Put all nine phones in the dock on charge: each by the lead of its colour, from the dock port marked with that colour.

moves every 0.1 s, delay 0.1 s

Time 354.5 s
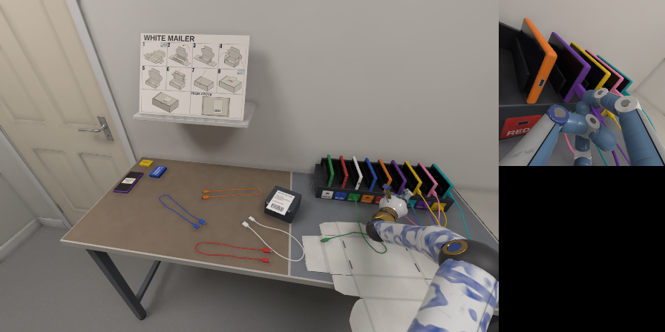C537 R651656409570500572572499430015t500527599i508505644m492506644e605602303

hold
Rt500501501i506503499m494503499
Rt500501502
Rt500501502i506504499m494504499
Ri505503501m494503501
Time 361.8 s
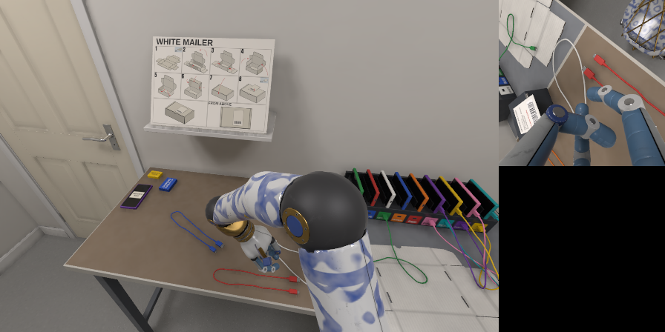C537 R522657337561579496421562505024t500528603i514508647m487508647e523553292

R500521501
R500528501
R500524500
R500516500
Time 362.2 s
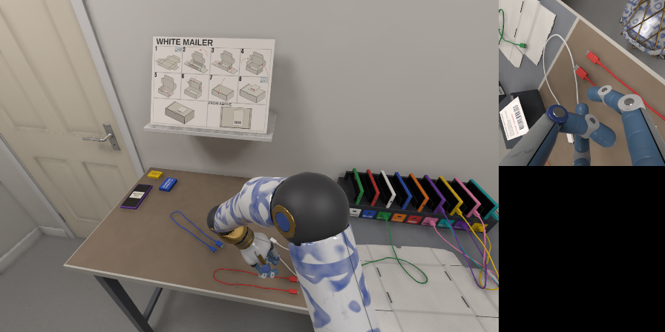C537 R522666337562579496422562505023t500528603i514508647m487508647e520557297

hold
R500502500
hold
hold
R507503499500501502500
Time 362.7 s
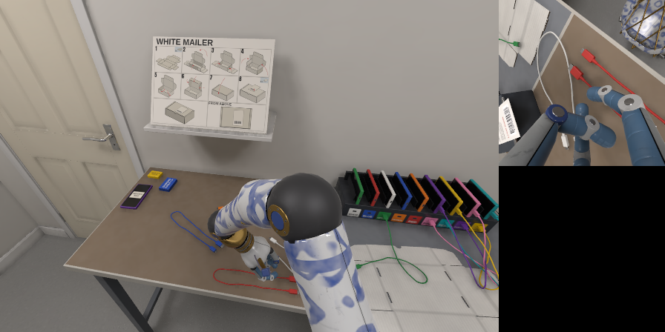C537 R522668338561579496421562505024t500528603i514508647m487508647e519558298

R514507498500503503500
R519512498500504504500
R520516498500504505500
R515515498
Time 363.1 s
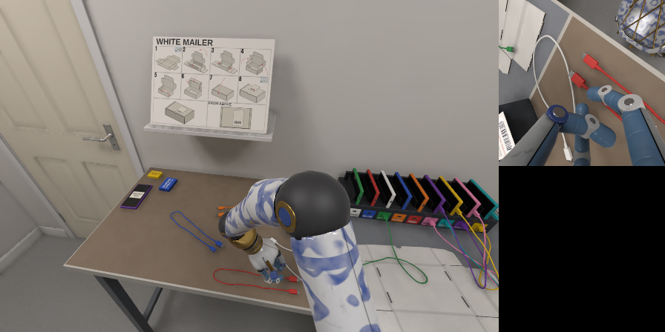C537 R529673337557582493418557509024t500528603i514508647m487508647e523558300

R508512499
R503510499
R503509499
R502505500
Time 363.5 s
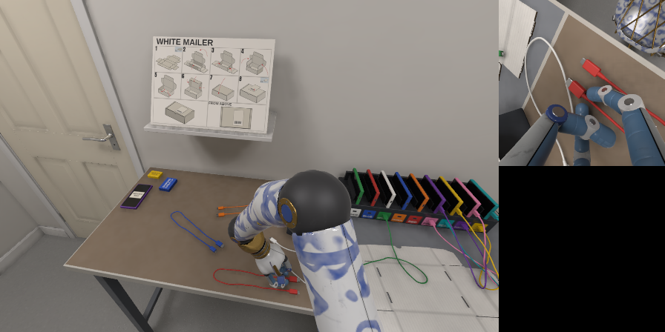C537 R532678336556583493418556510023t500528603i513507647m487507647e523560302

hold
Ri500501500m499501500
Rm498502500
R501500500i499502500m497503500
R502499500i500503501
R504498500i500504501m497503501
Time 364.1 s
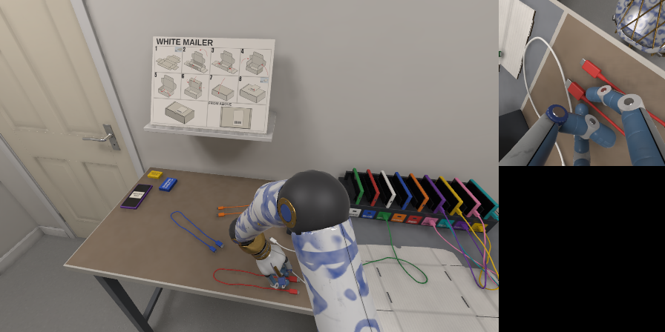C537 R532678336556583493418556510024t500528603i513508647m486509646e524560302

R503500499t500500499m498502502
R502503499t500500498i501501501m500500501
Ri502499501m502498500
Ri504499502m504498501
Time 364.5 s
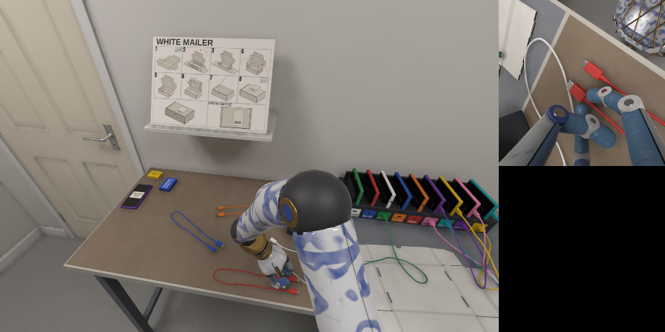C537 R533678336556583493418556510023t500528601i512508646m486507646e524559302

R501502500t500500501i505500502m504499501
Ri506501503m503501501
Ri506503502m501504500
Ri505506502m498507500
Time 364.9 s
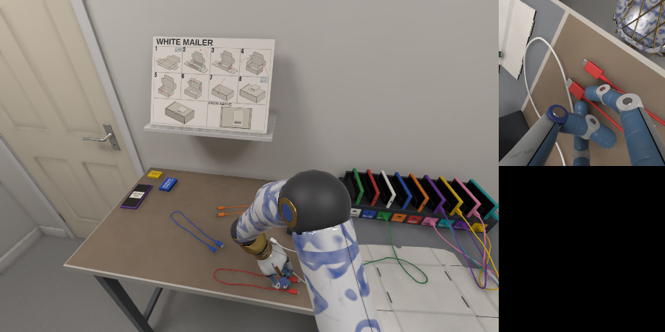C537 R533678336556583493418556510021t500528602i514505647m490506646e524560302

hold
Rt500499497i491497497m510494494
Ri488496495m510492494
hold
Ri493498496
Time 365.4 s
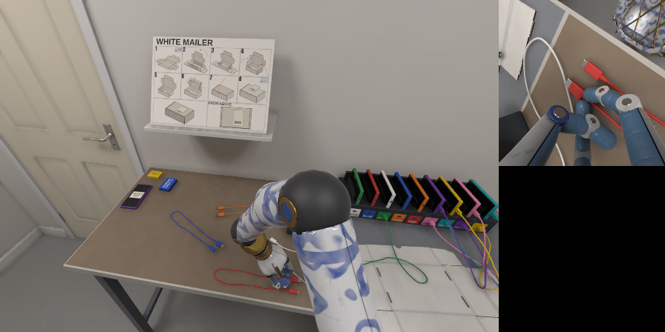C537 R533679336556583493418556510012t500527599i509503645m494503643e524560302

Rt500500501i494500497m506499497
Rt500501502
Rt500501502i494500498
hold
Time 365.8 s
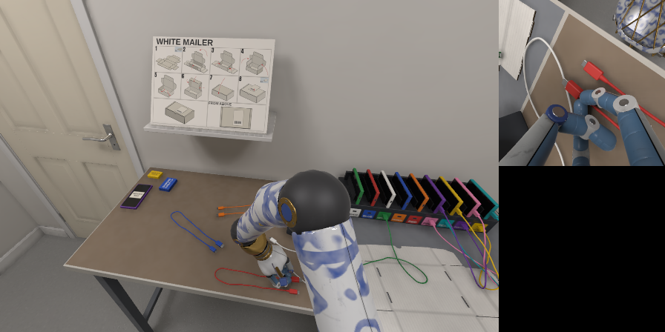C537 R533679336556583493418556510011t500528601i507502643m494502643e524560302

Rt500499498i495500498m507499496
Rm507498496
hold
hold
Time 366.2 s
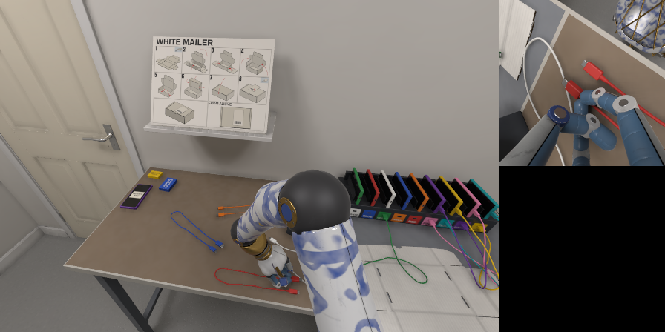C537 R533679336556583493418556510011t500527599i507502643m494502643e524560302

hold
hold
hold
hold
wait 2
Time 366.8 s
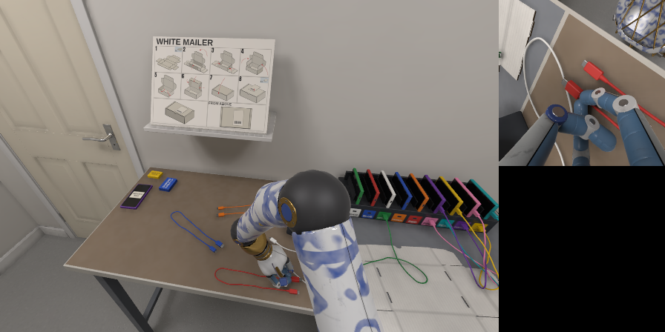C537 R533679336556583493418556510011t500527599i507502643m494502643e524560302

hold
hold
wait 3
Ri506503500m494503500
Rt500501501i505503500m495503500
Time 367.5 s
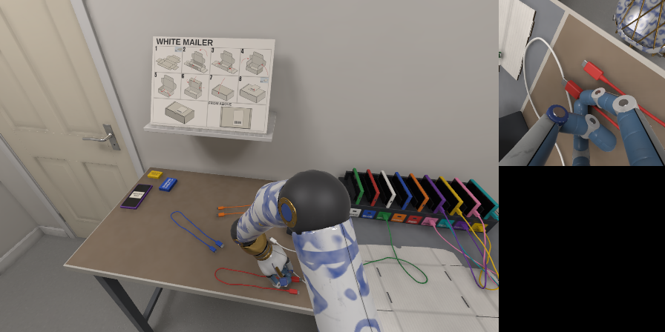C537 R533679336556583493418556510011t500527599i507502643m494502643e524560302

Ri505503500m495503500
Rt500501502i506504502m493504502
Rt500500501i503503503m496503503
Rt500499498m498502503
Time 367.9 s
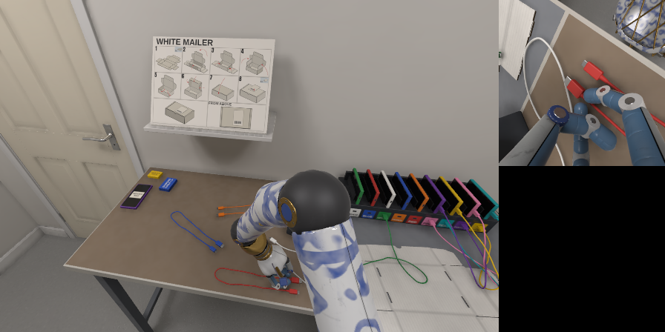C537 R533679336556583493418556510022t500528601i513506644m487506644e524560302

Rt500499498i500501502m500501502
Rt500499498i499502502m502501502
Ri498502502m502502502
Ri498503502m502503502
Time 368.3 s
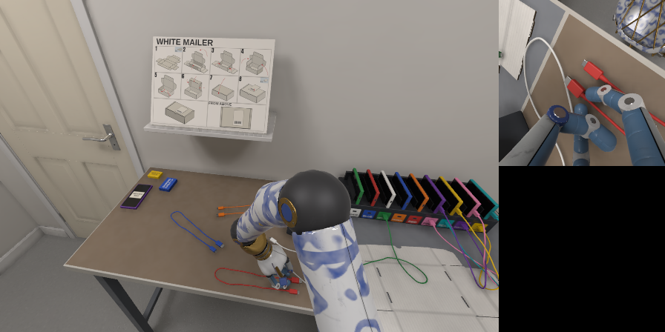C537 R533678336556583493418556510021t500527599i513506646m487506646e524560302

Rt500500501i499505502m501505502
Rt500501501i501506501m499507501
R501501500t500501502i503507501m498508501
R500498500
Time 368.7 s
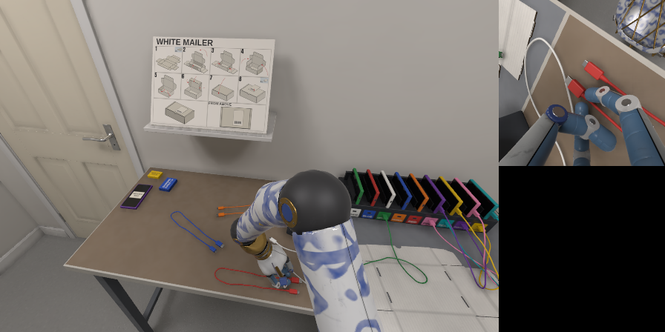C537 R533678336556583493418556510021t500528600i512507647m488507647e524560302

R499494500
R496486500t500500501i501498499m498497499
R492479501500500499500t500500498i500495499m499494499
R484478502500501497500i500496499m500495499
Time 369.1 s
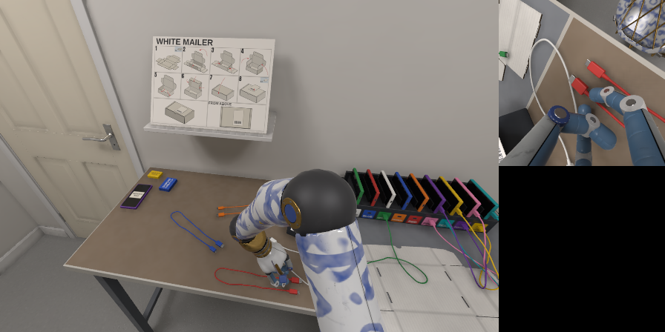C537 R530671336557582493419557510024t500528600i514508646m486508646e524557299

R478482503499500495500t500499498m500499500
R480490502499500495500
R487498501
R495501501t500500501
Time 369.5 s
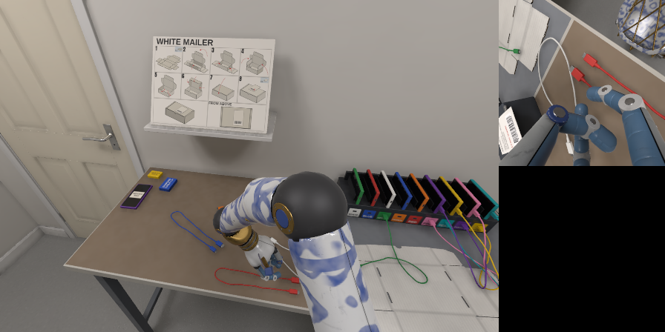C537 R524668337561579492422561509023t500527598i514508646m486507646e520558299

hold
R500500500t500501502
Rt500501502
R501500500t500501502
R507503499500501501500t500501502
R514508498501502503500t500500501
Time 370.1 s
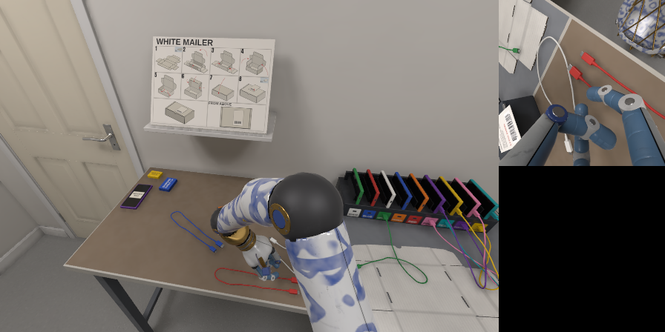C537 R524669337560579492421561510024t500528602i514508646m486507646e521558299

R520513497501503504500
R522516496501503504500
R515514497
R507511498
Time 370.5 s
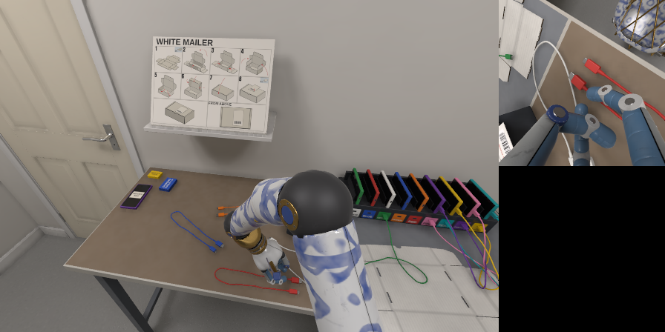C537 R531674336556582491419557513023t500528602i514508646m486507646e524558300

R504510499500500501500
R504510500
hold
hold
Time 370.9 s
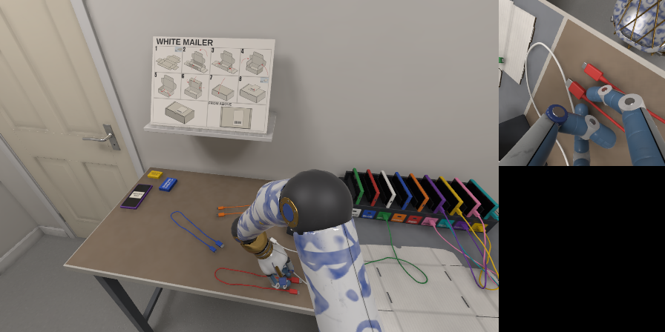C537 R533678336555583491418556513023t500528602i514507646m487507646e524560302

Ri499501501m500502501
Ri499502502
Ri499503502m500503501
R502499499i500504502m500504501
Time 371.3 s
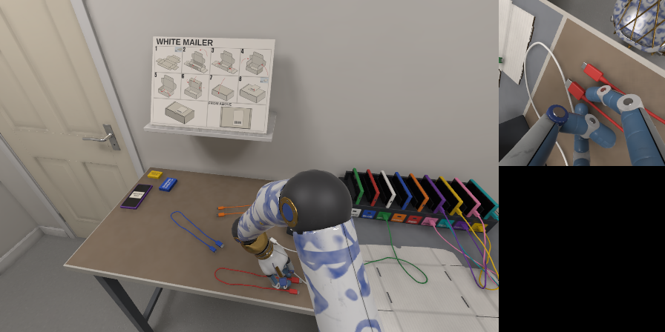C537 R533678336555583491418556513022t500528602i512507647m487508647e524560302

R504498499i501505501
R504501499
R502503500i503502499m499500500
R501503500i505501499m499498500
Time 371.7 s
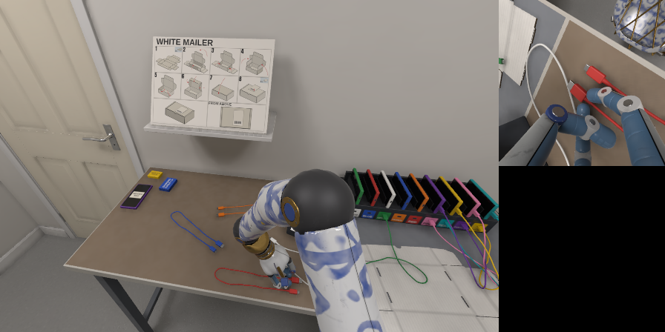C537 R534678335555583491418556513023t500528602i512509647m487509647e525559302

R501503500i506500499m498497500
Ri506499501m497498501
Ri505499503m496500501
Ri499498502m497502502
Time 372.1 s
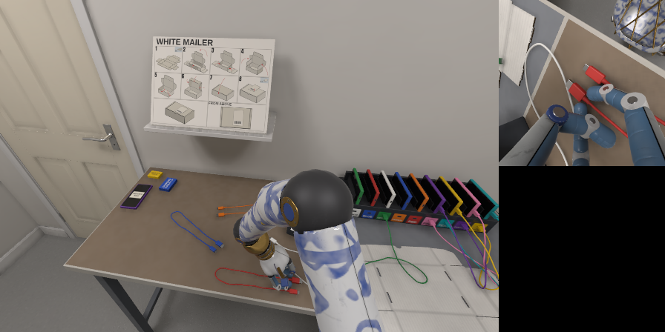C537 R534678335555583491418556513024t500528602i516506645m486505646e525559302

Ri494499501m497505502
Ri493501500m508500499
Ri487499495m512498495
Ri486499493
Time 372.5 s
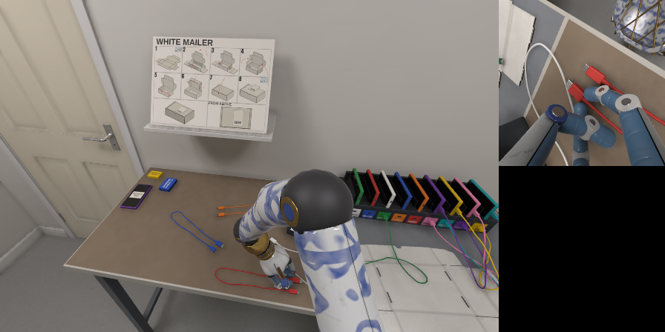C537 R534679335555583491418556513016t500528602i509505645m491505645e524559302

Ri487498493m507498496
Ri488497493m506499498
Rt500500499i489496493m507499497
hold
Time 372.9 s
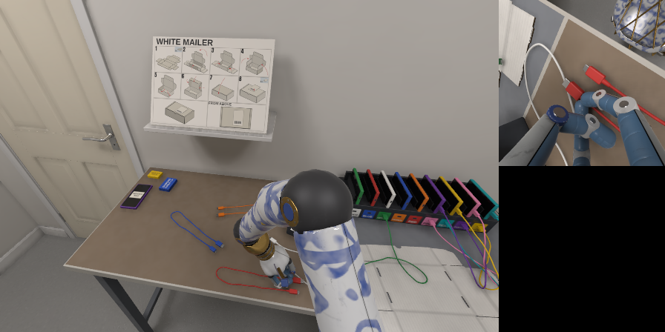C537 R534679335555583491418556513012t500528602i505504643m493503644e524560302

Rt500500501
Rt500501500m507500497
Rt500499497
hold
hold
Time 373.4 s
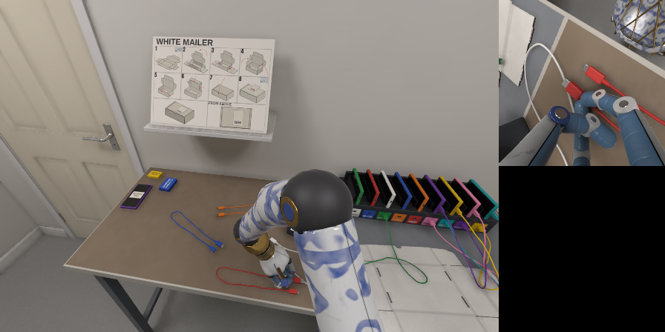C537 R534679335555583491418556513012t500527599i505504643m493503644e524560302

hold
R500497500
R500493500t500500501
R500489500t500501501
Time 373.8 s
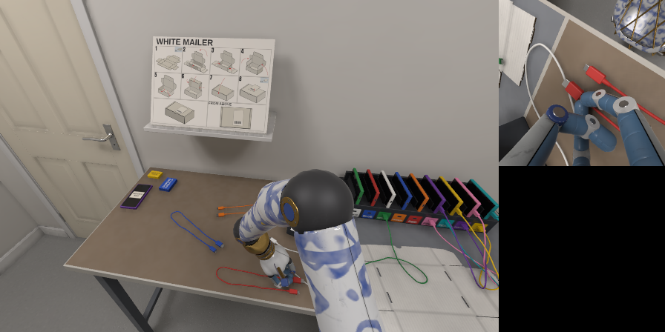C537 R534677335555583491418556513012t500527599i505504643m493503644e525559301

R500488500t500501502
R500489500t500501502
R500492500
R500496499
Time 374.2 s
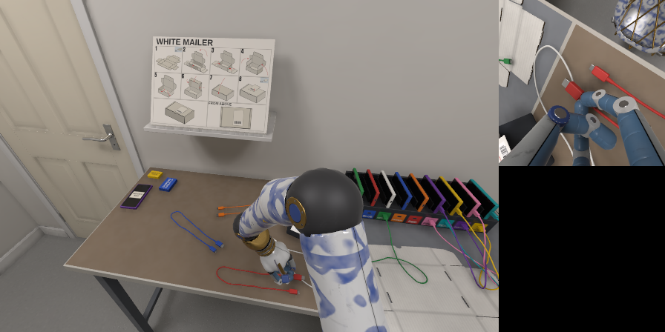C537 R534673335555583491418556514012t500528602i505504643m493503644e526556299

R500499500
hold
hold
R500497500
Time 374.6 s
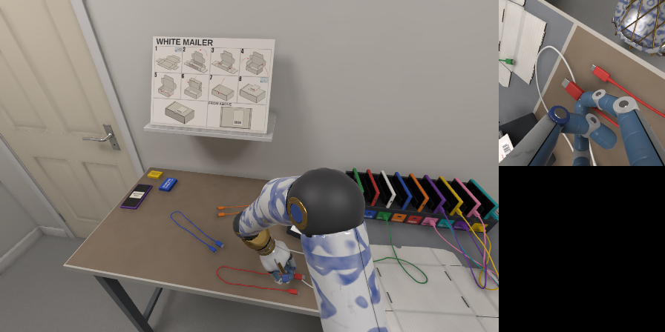C537 R534673335555583491418556513013t500528602i505504643m493503644e526556299

R500494500
R500488499
R500481499
R500474500
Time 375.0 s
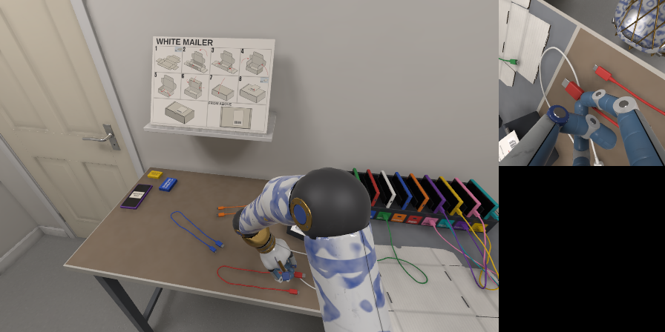C537 R534668335555583491418556513013t500528602i505504643m493503644e527554295

R500468501
R499462501500498499500
R497458502501496497500
R493453505501493496500
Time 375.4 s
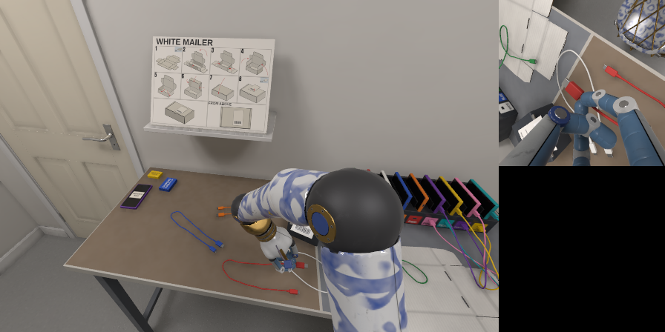C537 R533649336557582495419558511013t500528602i505504643m493503644e530548287

R490449507501491495500
R490446507502489494500
R490445507502489493500
R490446508502489493500
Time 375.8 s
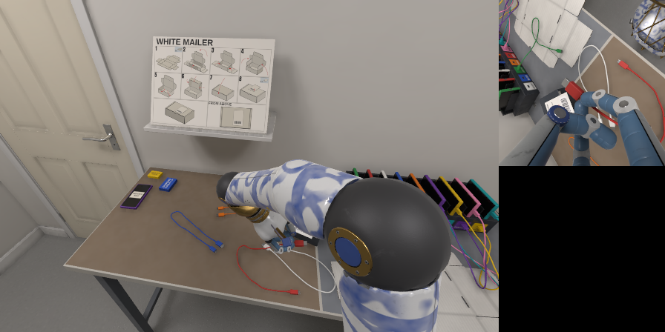C537 R530629339563578504422563501013t500528602i505504643m493503644e531543277

R490446509502489493500
R490446508502489494500
R490446507502489494500
R490445508503489493500
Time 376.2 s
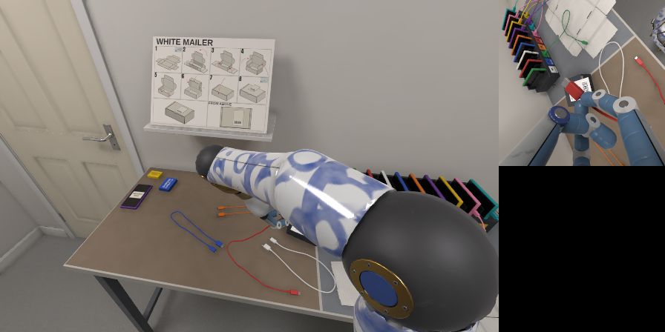C537 R525606343567572517428569491012t500528602i505504643m493503644e532541270

R489445508503489493500
R490446508502489493500
R491446508502489493500
R490445508503489494500
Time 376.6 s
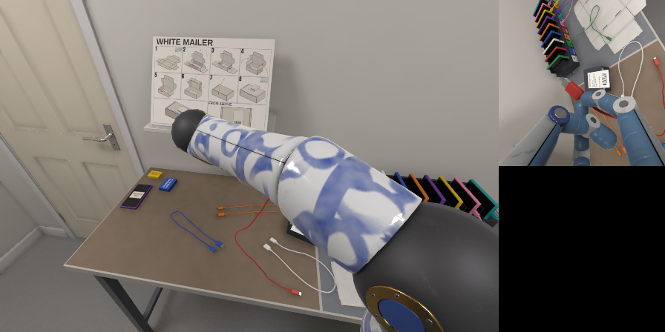C537 R521582346569565530437575482013t500528602i505504643m493503644e532540267

R490446508503489494500
R490446508503489493500
R490445509503488493500
R490445509503488493500
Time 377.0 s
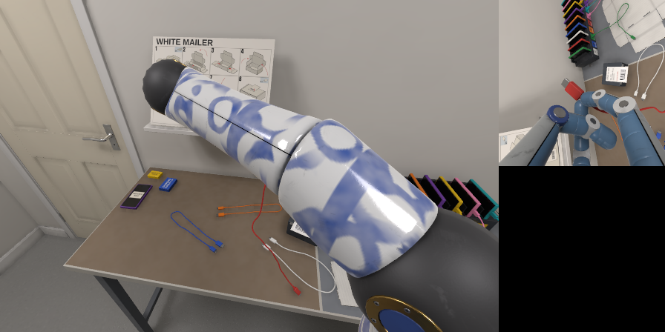C537 R517559350568559544446581475013t500528602i505504643m493503644e531540267

R491448508502489493500
R492459507502492495500
R495471505502494496500
R498485503
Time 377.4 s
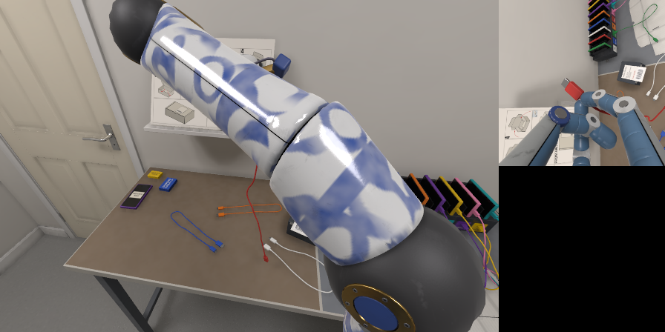C537 R513540353565553554456585471013t500528602i505504643m493503644e528542270

R499495502
hold
hold
hold
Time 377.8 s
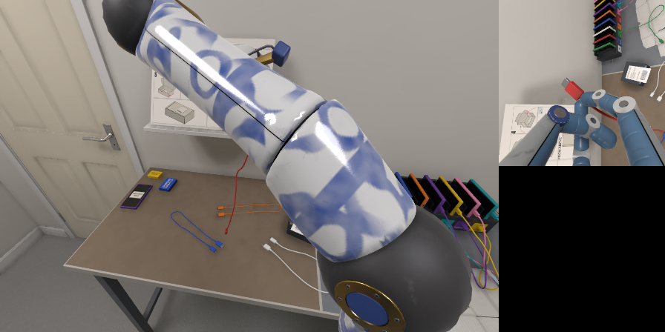C537 R513540353566552554456585471013t500528602i505504643m493503644e527542270

hold
hold
hold
R504499501
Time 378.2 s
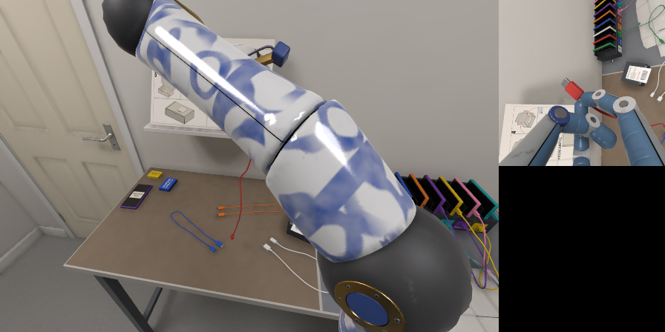C537 R513540353566552554456585471012t500528602i505504643m493503644e527542270

R511498502
R520497504500501499500
R529496506499501499500
R538496507498501498500
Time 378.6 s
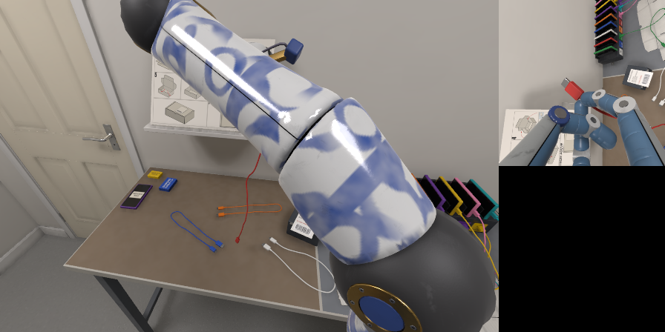C537 R523539356567552553457585470013t500528602i505504643m493503644e530541268

R547494506498502498500
R553492503498502498500
R557491500498502498500
R561489495498502498500
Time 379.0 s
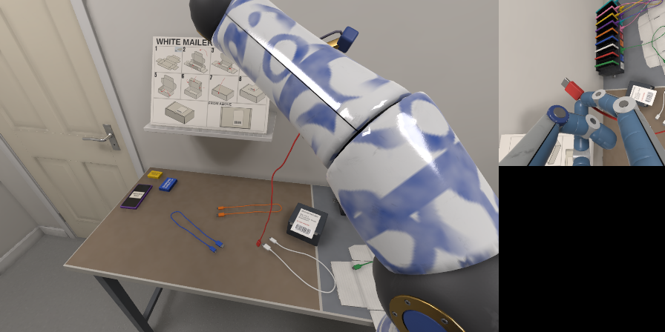C537 R543536357570552550459586469012t500528602i505504643m493503644e537539262

R562487491498502497500
R562486486497502497500
R561485481497502497500e503498478
R558483477497502497500e496499478
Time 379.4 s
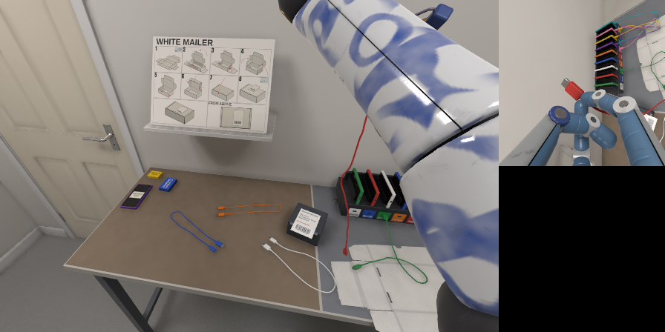C537 R569531352573551546460586467013t500528602i505504643m493503644e541538254

R559481472497503496500e491500480
R556480469497503496500e489500483
R547481469497503497500e489500489
R540482469497503497500e489501493
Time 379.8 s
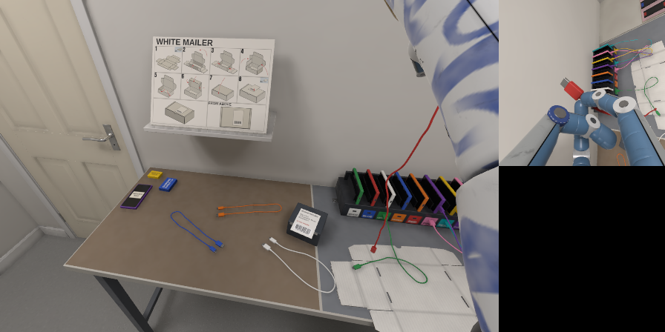C537 R594522338577550540463586464012t500528602i505504643m493503644e537538247

R535483470498503498500e490502497
R529484472498503498500e491501500
R523486475498503498500e492500502
R518488479498503498500e494500503
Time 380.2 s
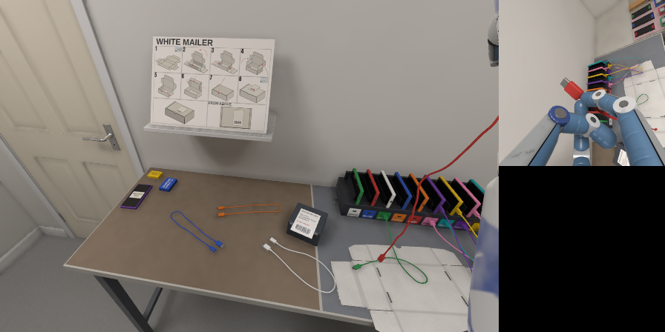C537 R605516327579549536464585462012t500528602i505504643m493503644e533538246

R515489482498503498500e496501504
R511492486e497500503
R507494491499502499500e498500502
R503497495e499500501
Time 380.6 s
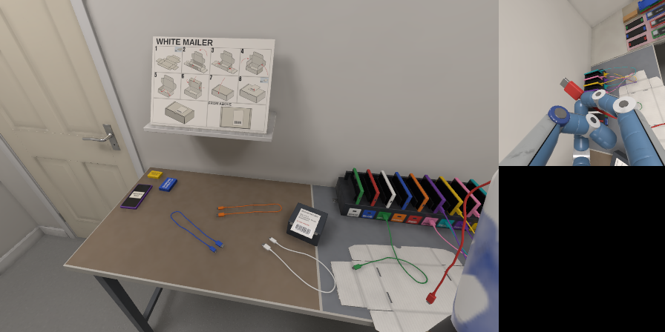C537 R610513321581549532464585462012t500528602i505504643m493503644e532538248

Re499501500
R500500500
hold
hold
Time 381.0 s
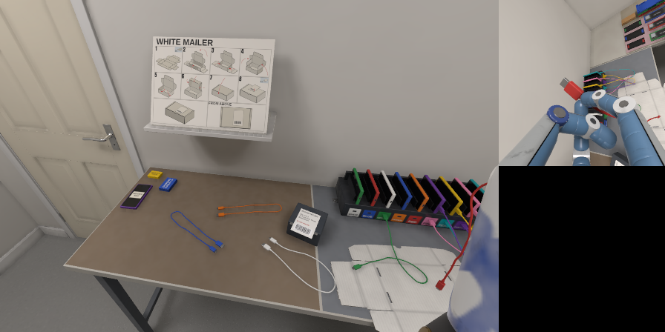C537 R610513321581548532464585462012t500528602i505504643m493503644e532538248

hold
hold
hold
hold
